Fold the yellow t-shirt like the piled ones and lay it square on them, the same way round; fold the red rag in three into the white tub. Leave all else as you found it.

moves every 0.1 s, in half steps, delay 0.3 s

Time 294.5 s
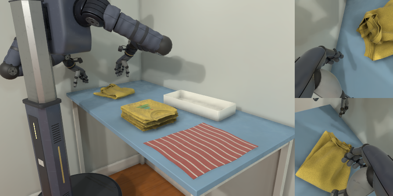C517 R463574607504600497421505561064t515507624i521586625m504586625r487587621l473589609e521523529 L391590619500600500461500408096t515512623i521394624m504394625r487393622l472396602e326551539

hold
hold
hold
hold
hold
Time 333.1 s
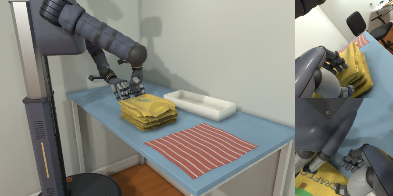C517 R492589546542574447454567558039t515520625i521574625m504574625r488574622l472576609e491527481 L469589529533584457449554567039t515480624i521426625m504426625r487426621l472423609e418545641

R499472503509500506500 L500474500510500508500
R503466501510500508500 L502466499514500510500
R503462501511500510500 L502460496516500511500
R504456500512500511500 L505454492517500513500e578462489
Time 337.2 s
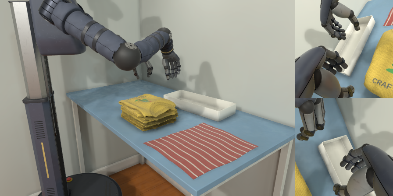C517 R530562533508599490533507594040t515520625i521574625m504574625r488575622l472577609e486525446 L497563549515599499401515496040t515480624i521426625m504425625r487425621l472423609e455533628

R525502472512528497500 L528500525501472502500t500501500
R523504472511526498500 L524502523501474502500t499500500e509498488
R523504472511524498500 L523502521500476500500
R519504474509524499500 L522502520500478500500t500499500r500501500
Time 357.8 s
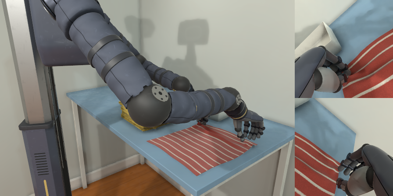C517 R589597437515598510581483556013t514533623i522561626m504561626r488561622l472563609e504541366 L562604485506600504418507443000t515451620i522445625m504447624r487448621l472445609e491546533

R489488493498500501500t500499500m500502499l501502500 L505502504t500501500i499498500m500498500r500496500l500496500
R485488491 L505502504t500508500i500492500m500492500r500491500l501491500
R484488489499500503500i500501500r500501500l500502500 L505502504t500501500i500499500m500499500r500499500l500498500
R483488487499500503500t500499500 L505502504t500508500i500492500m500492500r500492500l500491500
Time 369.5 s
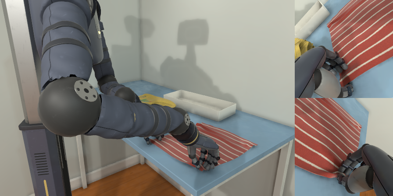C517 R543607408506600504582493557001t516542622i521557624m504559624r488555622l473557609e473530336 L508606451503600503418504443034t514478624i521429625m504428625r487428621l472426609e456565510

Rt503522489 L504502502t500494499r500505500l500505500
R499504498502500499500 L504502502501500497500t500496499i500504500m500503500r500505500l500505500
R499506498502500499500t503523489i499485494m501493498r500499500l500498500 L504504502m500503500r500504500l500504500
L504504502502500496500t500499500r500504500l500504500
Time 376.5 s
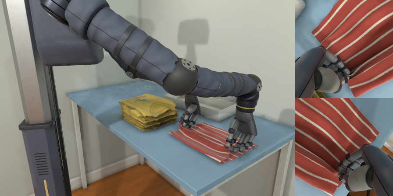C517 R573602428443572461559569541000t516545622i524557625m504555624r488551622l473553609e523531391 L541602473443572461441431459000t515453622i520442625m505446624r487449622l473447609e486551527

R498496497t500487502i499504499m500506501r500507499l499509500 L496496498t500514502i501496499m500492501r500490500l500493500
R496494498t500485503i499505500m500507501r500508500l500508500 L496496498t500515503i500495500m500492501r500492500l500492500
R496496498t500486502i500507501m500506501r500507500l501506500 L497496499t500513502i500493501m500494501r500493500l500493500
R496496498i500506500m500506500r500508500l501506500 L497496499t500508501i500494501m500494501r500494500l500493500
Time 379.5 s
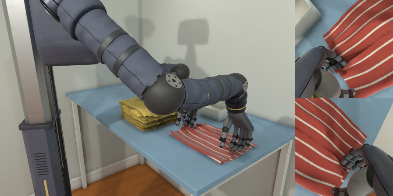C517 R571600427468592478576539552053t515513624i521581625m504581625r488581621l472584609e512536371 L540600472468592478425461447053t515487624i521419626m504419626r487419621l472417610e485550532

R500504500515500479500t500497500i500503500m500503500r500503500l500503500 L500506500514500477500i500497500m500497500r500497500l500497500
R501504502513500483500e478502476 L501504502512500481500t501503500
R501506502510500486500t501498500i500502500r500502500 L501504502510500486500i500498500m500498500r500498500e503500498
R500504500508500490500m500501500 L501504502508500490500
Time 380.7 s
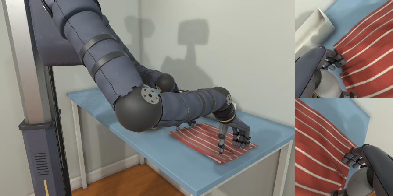C517 R573602428497600498582503557065t515507625i521587625m504587625r488587621l472589609e499540358 L542603473497600498418496443065t515493625i521413626m504413626r487413621l472411609e483552532

R488486491t500506500i500497500m500498500r500496500l500497500 L486488490502500499500t500494500m500502500r500504500l500503500
R483486487502500496500t500516498i500491499m500495499 L481486484502500496500t500485498i499508499m500505499
R479486485502500496500t500504500i500495500m500495500r500496500l500496500 L477486482502500496500t500496500i500505500m500505500r500504500l500504500
R474490481502500496500i500497500m500495500l500497500 L471488480502500496500i500504500m500505500l500503500
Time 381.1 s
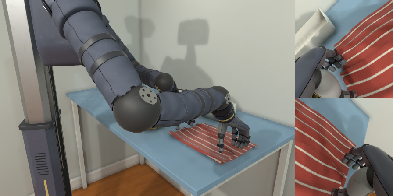C517 R571601427498600499582503557059t515510625i521584625m504585625r488584621l473587609e498539357 L540601473497600499418497443059t515490625i521415626m504415626r487416621l473414609e483552531

R474492481502500496500t500500501i500499500m500499500r500496500l500496500 L470494479502500496500t500498500i500502500m500502500r500504500l500504500
R474500481503500498500t499500500i500498500m500497500l500499500 L472500477502500496500t499500500i500503500m500503500l500501500
R477506482503500498500t500504499i500497500m500499500r500496500l500496500 L473506479503500498500t500496500m500502500r500504500l500504500e497504483
R479514485502500496500t501513498i500493500m500496500 L479512485503500498500t501488498i500507499m500505499
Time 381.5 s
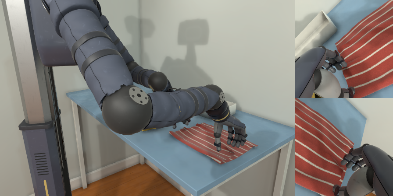C517 R567598423501600500582499557048t515516624i521579625m504579625r488580621l473582610e494538352 L535598469500600500418501443048t515484624i521421625m504421625r487420621l473419610e482553529

R484518489502500496500t500503500i500495500m500495500r500496500 L484516489502498496500t500497500i500504500m500505500r500504500
R490520495l500497500 L489520493502498496500t500498500m500502500l500503500
R495518496502500499500t499499500i500499500m500499500 L492520495t500494499i500505500m500503500
R497516499502500499500t500498500i500501500m500499500 L498514497502500499500t500503500i500500501m500501500
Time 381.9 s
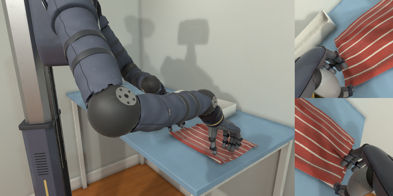C517 R562600420503600502582496557035t516525623i521573625m504577625r488576621l473577610e488536347 L530600465503600502418504443035t516475623i521427625m504424625r487425622l473423610e481554526

R499512498 L500510500i500499500
R500510500 L500510500t499506501
R500508500 L500510500
R498508501i500499500 L500508500
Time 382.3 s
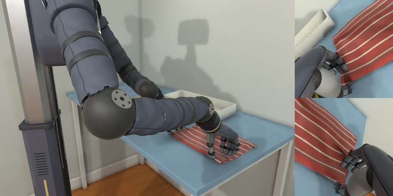C517 R561604419504600504582494557035t515523624i521572625m504573625r488573621l473575610e486537346 L529604464505600504418506442031t516475623i521429626m504427625r487427621l473425610e479556524

R500506500 L498506501
R500506500 L498506501
R500504500
L500502500
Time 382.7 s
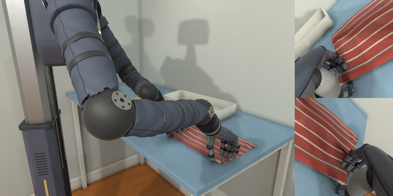C517 R561606419504600504582495557036t515522624i521572625m504573625r488573621l473575610e486538347 L529606464504600504418506443037t515479624i521428625m504427625r487427621l473425610e479556524

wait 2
R500502500
R500504500 L500502500
R501506502
L501504502498500501500t501500500
R500508500498500501500t500502500r500494500l500495500 Lt501498500i500501500r500506500l500505500
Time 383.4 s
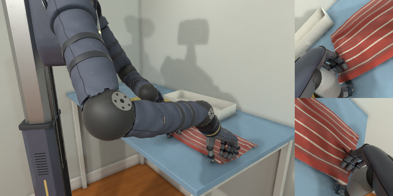C517 R561607419504600504582494557036t515522624i521572625m504573625r488573621l473575610e486538347 L529606464504600504418506442036t515479624i521428625m504427625r487427621l473425610e478556523

R501506502t501508499i500496500m500498500 L504504502t501493499i500503500m500501500
R504506502t501515497i500493498m500496499 L504502502t501486497i500506499m500503499r500504500
Rt502525493i500488497m500494498l500498500 L505502504t502479495i500510498m500506499r500501500
R504504502t501519495i500490498m500494499r500498500l500497500 L505502504t501483496i500509498m500506499r500502500l500502500
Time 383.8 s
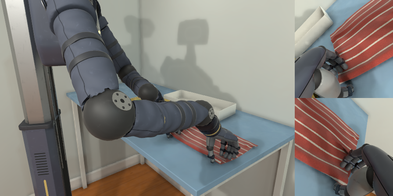C517 R561607419504600503582495557036t515521624i521572625m504573625r488570621l472572610e486539348 L529606464504600503418505443036t515478624i521428625m504427625r487430622l472428610e478556524

R502502503i500493499m500495500r500497500l500496500 L504500502t501491498r500503500l500503500
R502502503502500499500t500505499i500495499m500495500r500496500l500496500 L502500503502500499500t500495499i500505499m500505500r500505500l500505500
R503504501t500502500i500496499r500495500l500496500 L504502502t500499500i500503500
R503504501501500497500t500501501i500497500r500496500l500496500 L504504502501500497500r500504500l500504499
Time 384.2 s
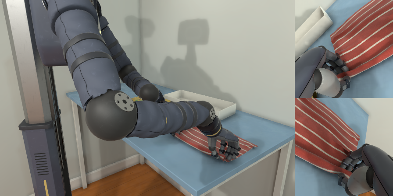C517 R562607420504600503582495557005t517543619i521560623m504566623r488567621l472569610e487539348 L530607464504600503418505442007t517458620i521438623m504433624r487433622l472431610e478556524

R503506501502500496500t500498502i500498501m500499501r500497500l500496500 L503502501502500496500t499502501r500503500l500503499
R503506501502500496500t500499501m500499501r500498500 L501504502502500496500m500501500r500503500l500503500
R503506501502500496500t500499501m500499501r500497500l500497500 L504504502504500495500
R503506501502500496500i500498500m500499501r500497500 L504502502504500495500t500496499i500502500m500502500
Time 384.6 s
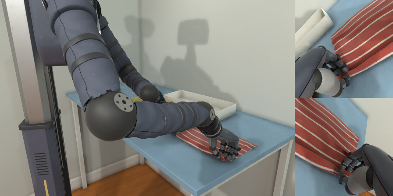C517 R562607420506600504582493557002t516544620i521559623m504562623r488561621l472563610e487539349 L530607465506600504418507443003t517457620i521441623m504438624r487438622l472436609e479556524

R503506501502500496500t500500501i500499500l500498500 L504502502504500495500r500501500l500501500
R503508501504500495500t500504499i499497499m500499500r500498500 L504504502502500496500t501489497i499506499m500503500l500501500
R503506501m500499500l500498500 L504504502502500496500r500501500l500502500
R502506499501500497500t501510496i499493498m500497499r500498500 L501504502t502484493i499510497m500505499r500502500
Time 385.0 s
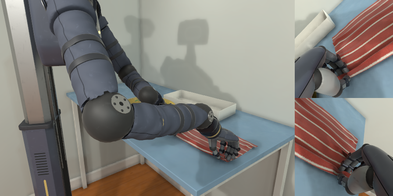C517 R563607421509599506582489557002t516542621i521557624m504560624r488558621l472560610e485540349 L531607465509599507419511443002t516457621i521442623m504439623r487441622l472438609e479556524

R503506501501500497500t501511496 L501504502502500499500t502485493m500505499r500503500l500503500
R502506499502500499500t502518492i500488496m500495499 L501506502502500499500t502482491i500512495m500506498
Rt503520491i500487495m500495498l500499500 Lt502481491i500513495r500502500
Rt503520490i500486495m500494498r500499500 Lt503480490m500505498l500501500
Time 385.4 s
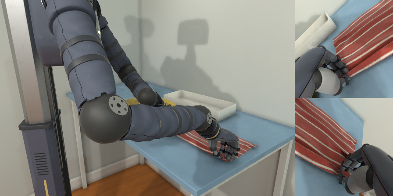C517 R563607421512599508581485557000t516542621i520557624m504558624r488556621l472558610e484541349 L531607465512599508419515443000t516456621i520442624m504442623r487442622l472440609e479556523

Rt502521490m500494498r500498500l500498500 L501504502i499514495r500501500
Lm500505499r500501500l500501500
R500508500t502521490i498485494m501494498 Lm500505499r500501500
Ri498484494m501493498r500499500l501499500 Lt503479490i500515495r500501500l501502500
Li500515494m501505498r500501500
Rt502522489r500499500l500499500 Li500516494m501506498r500502500
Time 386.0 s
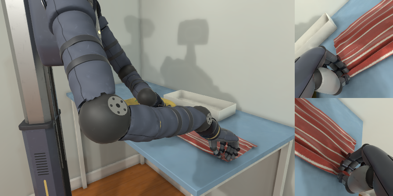C517 R564607421513599509581484557000t517544621i522557625m504557624r488554621l472556610e484541349 L531607466513599509419516443000t516456621i520442625m504444624r487446622l472443609e479556523

R500506500i498483493m500493497r500499500l500498500 L500506500t503478489l500501500
Rr500499500
R501508497
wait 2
R497504495 L496504498
R493500493 L491500494
R489496490 L488496491
R488494489 L486494490l500501500
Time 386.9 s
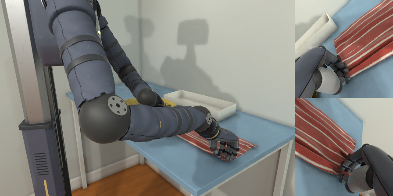C517 R564607421513599509581484557000t516544622i521557625m504556624r488552621l472553610e484541349 L531607466513599509419516443000t516456622i521443625m505444624r487448622l472445609e479556523

R488490489 L486490490
R486488490 L485488488m500506498
R484488489 L484488486
R482488486 L483488487500502500500t503477489r500501500
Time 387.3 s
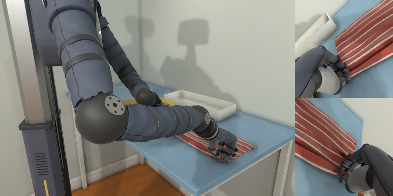C517 R561606419512599509581485557000t516544622i521557625m504556624r488552621l472553610e482539346 L529606464512599509419515443000t516455622i521442625m505445624r487448622l472446609e478556522

R479488485 L479488485i499517493
R478488483 L476488484m500506497
R475486483 L475486483i499518493r500501500l500501500
R472486482 L474486481t502477488
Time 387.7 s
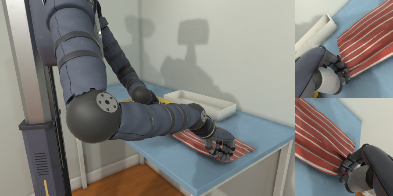C517 R558604417512599509581485557000t516544622i521557625m504556624r488552621l472553610e480537343 L526604461512599509419515444000t516455622i521442625m504446624r487448622l472446609e477557521

R475484483 L475486483
R480482487 L478484488t502476488e503500489
R486482492498500501500 L486480492498500501500
R495480496498500504500 L495478496498500504500i498518493
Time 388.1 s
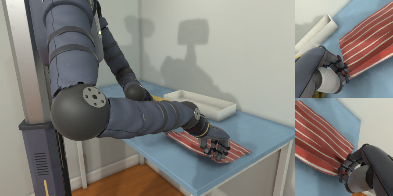C517 R553601413512599509581485557000t516544622i521557625m504556624r488552621l472553610e475533338 L521601458512599509419515444000t517455622i522442626m504446624r487449622l472447609e476558518

R507476503494500506500 L507478503497500507500
R515474512494500509500 L515476509495500508500m501506497r500501500
R522474517494500509500 L522476517494500509500l500501500
R527476521494500509500 L527476521492500510500
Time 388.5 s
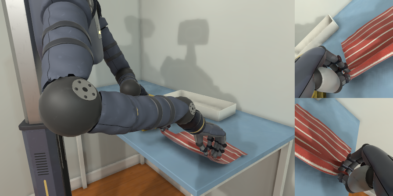C517 R549597411511599508581486557000t516544622i521557625m504556624r488552621l472553610e474529335 L517597456511599508418514444000t517455622i522442626m504446624r487449622l472447609e476558517

R530480521493500511500 L531478523492500510500m500506497
R533482522491500512500 L533482522493500511500
R532486520491500512500 L531488523491500512500
R530490521491500512500 L530490521491500512500e513488520
